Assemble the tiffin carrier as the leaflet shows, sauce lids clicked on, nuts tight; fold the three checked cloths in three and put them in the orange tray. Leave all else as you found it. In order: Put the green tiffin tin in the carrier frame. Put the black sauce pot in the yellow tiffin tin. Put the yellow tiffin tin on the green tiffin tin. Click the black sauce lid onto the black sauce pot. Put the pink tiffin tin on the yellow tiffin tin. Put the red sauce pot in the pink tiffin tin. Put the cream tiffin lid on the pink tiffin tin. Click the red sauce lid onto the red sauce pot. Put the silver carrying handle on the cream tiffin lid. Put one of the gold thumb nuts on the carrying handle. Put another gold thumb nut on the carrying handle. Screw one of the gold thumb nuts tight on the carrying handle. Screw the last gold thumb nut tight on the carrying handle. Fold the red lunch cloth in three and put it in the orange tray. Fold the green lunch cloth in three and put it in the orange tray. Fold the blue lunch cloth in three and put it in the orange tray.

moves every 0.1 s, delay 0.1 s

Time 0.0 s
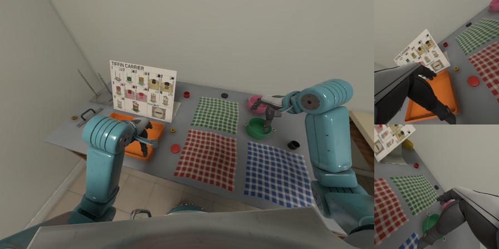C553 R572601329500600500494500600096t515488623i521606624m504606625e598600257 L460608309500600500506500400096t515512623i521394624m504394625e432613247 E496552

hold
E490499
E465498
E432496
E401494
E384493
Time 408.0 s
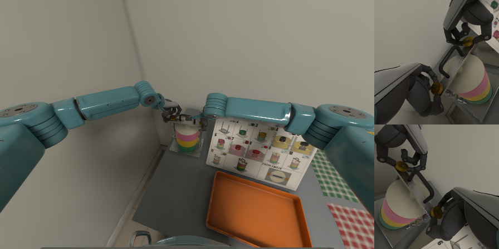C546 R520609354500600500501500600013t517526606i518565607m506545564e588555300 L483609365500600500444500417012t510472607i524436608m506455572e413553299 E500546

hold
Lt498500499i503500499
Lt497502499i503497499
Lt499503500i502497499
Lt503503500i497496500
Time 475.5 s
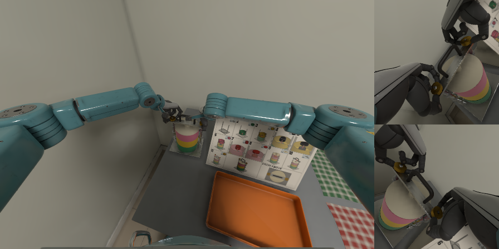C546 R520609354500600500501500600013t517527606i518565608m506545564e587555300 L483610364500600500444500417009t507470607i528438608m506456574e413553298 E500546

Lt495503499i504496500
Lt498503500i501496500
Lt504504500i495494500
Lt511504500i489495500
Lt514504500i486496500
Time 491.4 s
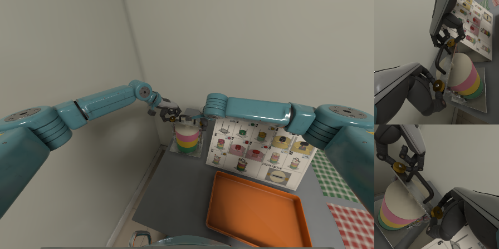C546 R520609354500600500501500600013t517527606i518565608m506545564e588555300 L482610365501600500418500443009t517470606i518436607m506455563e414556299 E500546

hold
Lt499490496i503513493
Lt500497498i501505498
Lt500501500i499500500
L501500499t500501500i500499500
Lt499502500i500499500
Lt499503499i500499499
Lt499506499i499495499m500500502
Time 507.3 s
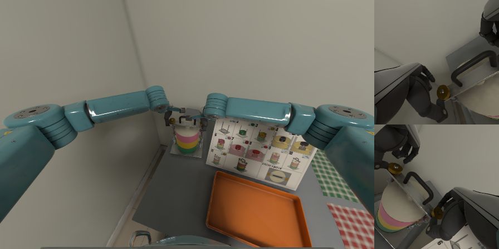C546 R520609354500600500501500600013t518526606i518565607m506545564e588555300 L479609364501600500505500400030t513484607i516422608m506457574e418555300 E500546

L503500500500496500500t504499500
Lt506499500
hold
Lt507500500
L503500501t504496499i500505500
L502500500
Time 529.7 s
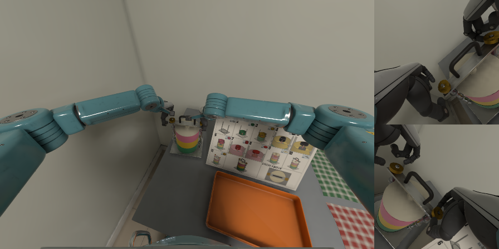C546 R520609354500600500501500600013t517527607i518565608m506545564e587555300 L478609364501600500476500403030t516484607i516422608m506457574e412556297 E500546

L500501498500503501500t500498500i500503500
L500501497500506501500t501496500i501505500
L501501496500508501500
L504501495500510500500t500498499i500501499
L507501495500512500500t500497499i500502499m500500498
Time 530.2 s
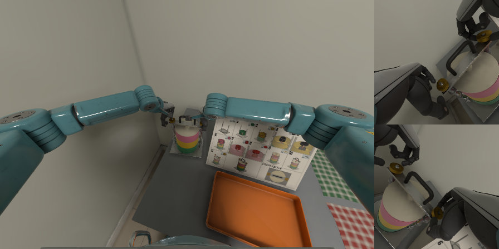C546 R520609354500600500501500600013t517527607i518565608m506545564e588555300 L479610362500600500467500405024t517481607i517427608m506457574e411556297 E500546

L509501496500512500500t500499500i500501500m500499500
L508501497500510500500t500499500i500503500m500500499e502496502
L506500498500507500500t500499499i501504499m500500497
L503500499t500499500i500501500m500500501
Li500498500
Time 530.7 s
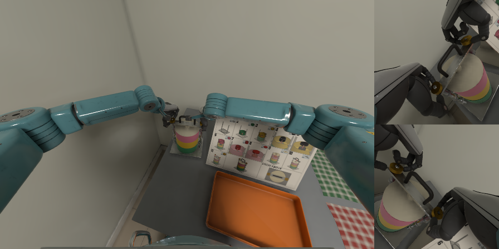C546 R520609354500600500501500600013t517527607i518565608m506545564e587555300 L482610361500600500452500412020t516479606i517430607m506456572e411555297 E500546

Lm500500502
hold
hold
Lt501495500i500505501
hold
hold
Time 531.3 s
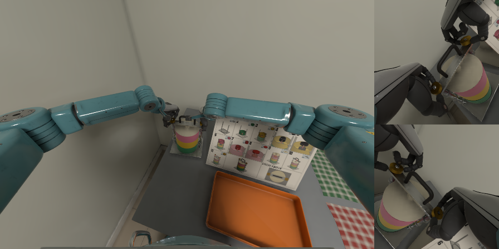C546 R520609354500600500501500600013t517527607i518565608m506545564e587555300 L482610361500600500452500412018t517476607i517430608m506456574e411555297 E500546

Li501505500
Lt500503500i501506500
Lt499502499i500502499
Lt500498498i501503497m500500498
Lt500494498i501506496m500500497
Lt500495499i501505498m500500497
Lt500498499m500500497
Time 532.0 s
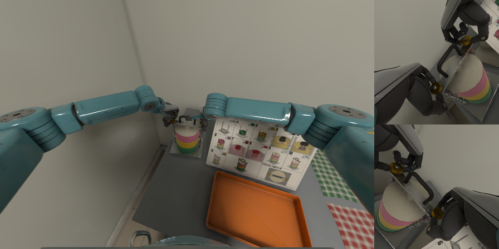C546 R520609354500600500501500600013t517527607i518565608m506545564e587555300 L482610361500600500452500412014t517474606i518434607m506456572e411555297 E500546

Lm500500497
Rt501502499i500496499 Lm500500497
Li501505498m500500497
Lm500500497
Lt500498499m500500497
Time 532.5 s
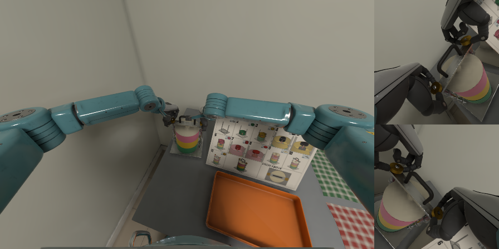C546 R520609354500600500501500600013t517527607i517565608m506545564e588555300 L482610361500600500452500412013t517473606i517434608m506456567e411555297 E500546

Rt500504499m500500501 Lm500500497
Rt500499500i500502500m500500502 Lt500496499i501508497m500500497
Rt500497500i500505500m500500503 Lm500499498
Rt497498500i503504500
Rt492499500i509501500m500500502
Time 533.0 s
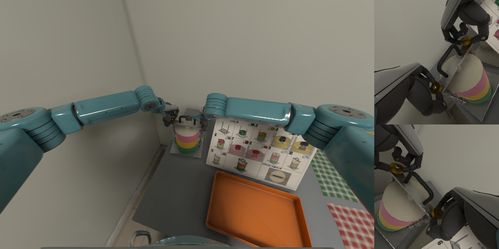C546 R520609354500600500501500600015t517526607i517567608m506545566e588555300 L482610361500600500452500412013t518473606i517434608m506456563e411555297 E500546

Rt487502500i512497500m500500502
Rt487504500i511495500m500500502
Rt493505500i506495500m500500502
Rt499506499i500494499
Rt504507499i497493498m500500501
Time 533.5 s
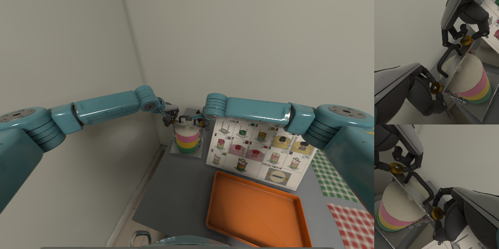C546 R520609354500600500501500600012t503528607i531565608m506545569e587555300 L482610361500600500452500412013t518473606i517434608m506455563e411555297 E500546

Rt506506499i496494498
Ri497496499m500500501
Rt505503499i496497499 L500500500
Rt506503499i496498499
Rt507502498i495498498
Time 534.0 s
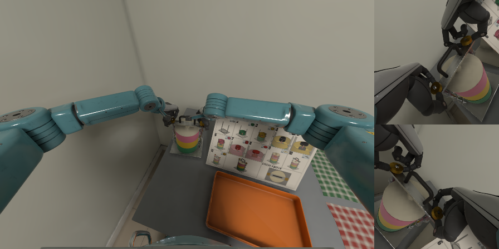C546 R520609354500600500501500600006t505531607i529561608m506545571e588555300 L482610361500600500452500412013t518473606i517434608m506455563e411555297 E500546

Rt508501498i494498498
Rt509501498i494497498
Rt509502498i494496498
Rt508502498i496495498
Rt505498499i497499500
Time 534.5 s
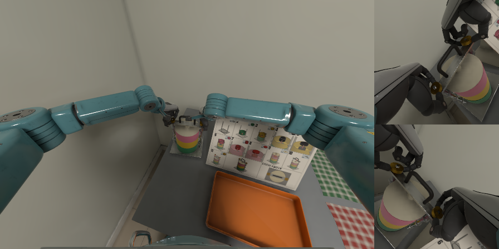C546 R520609354500600500501500600011t513529608i521565608m506545571e588555300 L482610361500600500452500412013t518473606i517434608m506455563e411555298 E500546

Rt503497499i499502500
Rt501497499i499504500
Rt499498499i501504499m500500501
Rt494499499i506501499
Rt488501500i511498500
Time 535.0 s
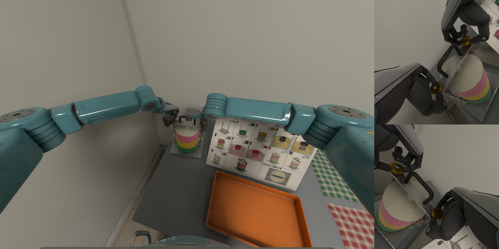C546 R520609354500600500501500600017t517525607i518569608m506545571e588555300 L482610361500600500452500412013t518473606i517434608m506455563e411555297 E500546

Rt487503500i513495500
Rt490504500i508495500
Rt497506499i502494499
Rt502507499i497493499
Rt505508499i496493498
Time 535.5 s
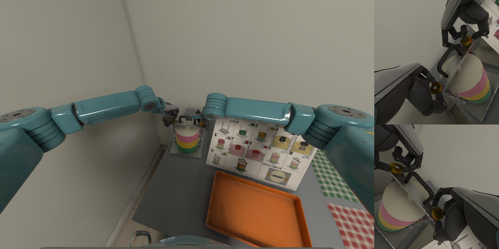C546 R520609354500600500501500600011t502528607i531564608m506545572e587555300 L482610361500600500452500412013t518473606i517434608m506455563e411555297 E500546

Rt505505500i497495499
Rt505503499i497497499
Rt506503499i496498499
Rt507502498i495498498
Rt508501498i494498498
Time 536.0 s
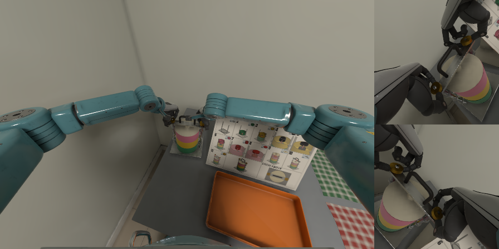C546 R520609354500600500501500600006t505531607i528561608m506545572e588555300 L482610361500600500452500412013t518473606i517434608m506455563e411555297 E500546

Rt509501498i494497498
Rt509502498i494497498
Rt508502498i495496498
hold
Rt503498499i498500500
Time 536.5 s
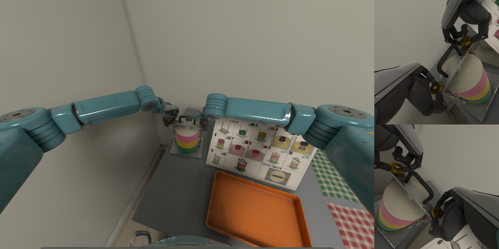C546 R520609354500600500501500600011t514529608i519566608m506545572e588555300 L482610361500600500452500412013t518473606i517434608m506455563e411555298 E500546

Rt502496499i500503500
Rt501496499i501504500
Rt496498499i504503499
Rt490500500i509500500
Rt486503500i512496500
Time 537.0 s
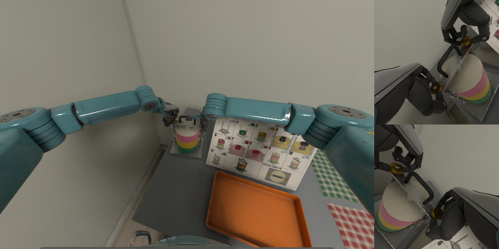C546 R520609354500600500501500600018t515524607i520569608m506545572e588555300 L482610361500600500452500412013t518473606i517434608m506455563e411555297 E500546

Rt488504500i510495500
Rt495505500i505494500
Rt501506500i499493499
Rt505508499i496492498
Rt505506499
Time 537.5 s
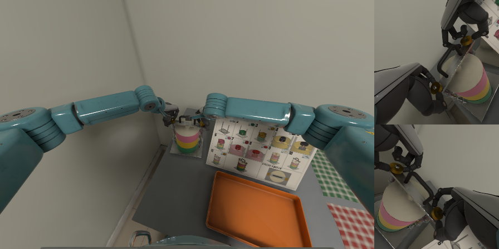C546 R520609354500600500501500600008t503530607i530561608m506545572e587555300 L482610361500600500452500412013t518473606i517434608m506455563e411555297 E500546

Rt505504499i497497499
Rt505503499i496498499 Lt499496498
Rt506503499i495498499
Rt508502498i495498498
Rt509501498i494498498
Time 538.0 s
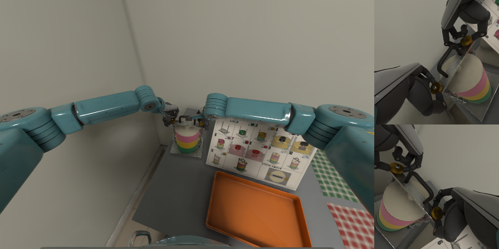C546 R520609354500600500501500600007t506531608i527562608m506545572e588555300 L482610361500600500452500412013t517473606i517434608m506455563e411555297 E500546

Rt509501498i494497498
Rt508502498i494496498
Rt507503498
Rt504498498i497499499
Rt503497498i499502499
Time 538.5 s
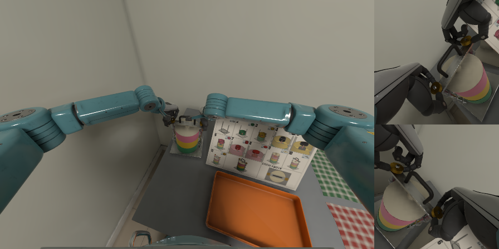C546 R520609354500600500501500600012t515528608i519566608m506545572e588555300 L482610361500600500452500412013t517473606i517434608m506455563e411555298 E500546

Rt502497499i500504500
Rt499498500i503503500
Rt492499500i507501500
Rt487502500i511497500
Rt486504500i511496500
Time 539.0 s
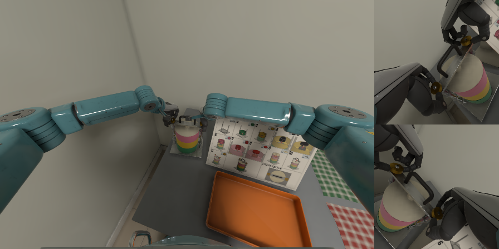C546 R520609354500600500501500600017t515524607i521569608m506545572e587555300 L482610361500600500452500412013t517473606i517434608m506455563e411555297 E500546

Rt492505500i507495500
Rt498506499i501494499
Rt503507499i497493498
Rt505507499i496493498
Rt505504500i497496499
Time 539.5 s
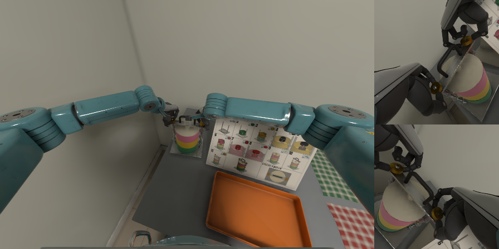C546 R520609354500600500501500600007t503531607i530561607m506545572e587555300 L482610361500600500452500412013t517473606i517434608m506455563e411555297 E500546

Rt506503499i497497499
Rt507502499i496498499
Rt507502498i495498498
Rt508501498i494498498
Rt509501498i494497498
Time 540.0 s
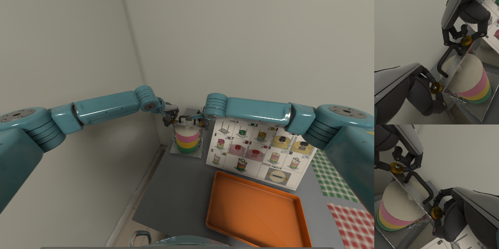C546 R520609354500600500501500600008t507531608i526563608m506545572e588555300 L482610361500600500452500412013t517473606i517434608m506455563e411555297 E500546

Rt509502498i494496498
Rt508502498
Ri497495498
Rt502498499i498501500
Rt501496499i499504500
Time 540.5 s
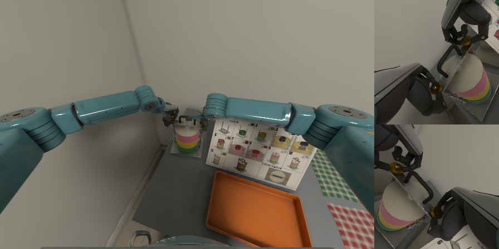C546 R520609354500600500501500600012t516528608i518565608m506545572e588555300 L482610361500600500452500412013t517473606i517434608m506455563e411555297 E500546

Rt500497499i501504500
Rt496498499i506502499
Rt490501500i511499500
Rt486503500i512496500
Rt489505500i508495500
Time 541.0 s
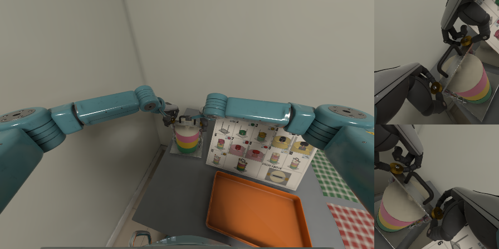C546 R520609354500600500501500600017t513524607i523569608m506545572e587555300 L482610361500600500452500412013t517473606i517434608m506455563e411555297 E500546

Rt496505499i503494499
Rt502507500i499493499
Rt505507499i497493498
Rt505505500i496495499
Rt505504499
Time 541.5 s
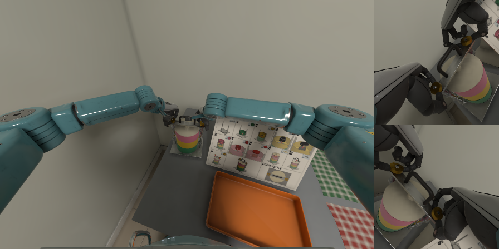C546 R520609354500600500501500600006t504531607i530560607m506545572e587555300 L482610361500600500452500412013t517473606i517434608m506455563e411555297 E500546

Rt506503499i496498499
Rt507503498i496498498
Rt508502498i495498498
Rt509501498i494497498
Rt509501498i494497498
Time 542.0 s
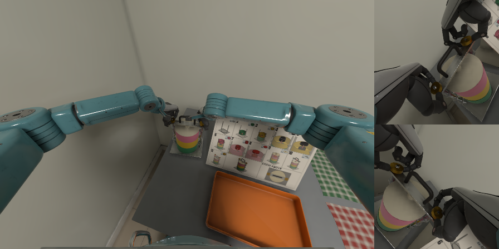C546 R520609354500600500501500600008t509531608i526564608m506545572e588555300 L482610361500600500452500412013t517473606i517434608m506455563e411555298 E500546

Rt508502498i494496498
hold
Rt503498499i497500500
Rt502497499i499503500
Rt501496499i500504500
